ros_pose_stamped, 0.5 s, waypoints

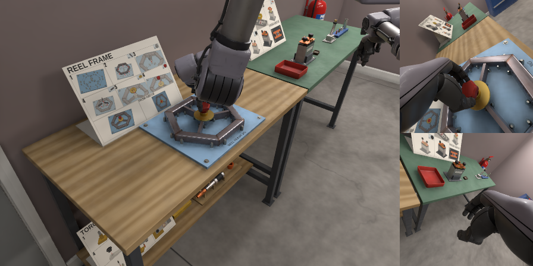R 564 -343 1047, 0 0 -100, 98 -22 0, 36, tips 15 21 124, 23 73 125, 5 73 126, -11 40 66, -27 38 59. L 405 320 941, 0 2 -100, -88 48 0, 38, tips 15 -20 124, 23 -74 125, 5 -72 125, -12 -42 56, -28 -40 51. Base. Camera -539 378 1546, 79 -4 -62, -4 -100 1
right_pose: {position: {x: 0.5640, y: -0.3428, z: 1.0468}, orientation: {x: 0.781, y: 0.624, z: -0.002, w: 0.001}}
right_gripper: {position: 0.0364}
right_thumb: {thumb_x: 0.0149, thumb_y: 0.0214, thumb_z: 0.1242}
right_index: {index_x: 0.0228, index_y: 0.0728, index_z: 0.1253}
right_middle: {middle_x: 0.0050, middle_y: 0.0727, middle_z: 0.1256}
right_ring: {ring_x: -0.0113, ring_y: 0.0400, ring_z: 0.0659}
right_little: {little_x: -0.0271, little_y: 0.0378, little_z: 0.0592}
left_pose: {position: {x: 0.4046, y: 0.3202, z: 0.9413}, orientation: {x: -0.509, y: 0.861, z: 0.006, w: 0.005}}
left_gripper: {position: 0.0378}
left_thumb: {thumb_x: 0.0146, thumb_y: -0.0200, thumb_z: 0.1241}
left_index: {index_x: 0.0229, index_y: -0.0737, index_z: 0.1255}
left_middle: {middle_x: 0.0050, middle_y: -0.0720, middle_z: 0.1254}
left_ring: {ring_x: -0.0117, ring_y: -0.0424, ring_z: 0.0560}
left_little: {little_x: -0.0276, little_y: -0.0396, little_z: 0.0514}
base: {forward: 0.0000, left: 0.0000, turn_left: 0.000}

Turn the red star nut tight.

right_pose: {position: {x: 0.5635, y: -0.3430, z: 1.0466}, orientation: {x: 0.778, y: 0.628, z: -0.003, w: 0.001}}
right_gripper: {position: 0.0365}
right_thumb: {thumb_x: 0.0149, thumb_y: 0.0213, thumb_z: 0.1242}
right_index: {index_x: 0.0223, index_y: 0.0723, index_z: 0.1253}
right_middle: {middle_x: 0.0050, middle_y: 0.0723, middle_z: 0.1255}
right_ring: {ring_x: -0.0115, ring_y: 0.0399, ring_z: 0.0660}
right_little: {little_x: -0.0272, little_y: 0.0378, little_z: 0.0593}
left_pose: {position: {x: 0.4032, y: 0.3195, z: 0.9421}, orientation: {x: -0.312, y: 0.950, z: 0.001, w: -0.001}}
left_gripper: {position: 0.0234}
left_thumb: {thumb_x: 0.0183, thumb_y: -0.0556, thumb_z: 0.1121}
left_index: {index_x: 0.0209, index_y: -0.0518, index_z: 0.1195}
left_middle: {middle_x: 0.0050, middle_y: -0.0522, middle_z: 0.1181}
left_ring: {ring_x: -0.0117, ring_y: -0.0427, ring_z: 0.0556}
left_little: {little_x: -0.0275, little_y: -0.0400, little_z: 0.0509}
base: {forward: 0.0000, left: 0.0000, turn_left: 0.001}
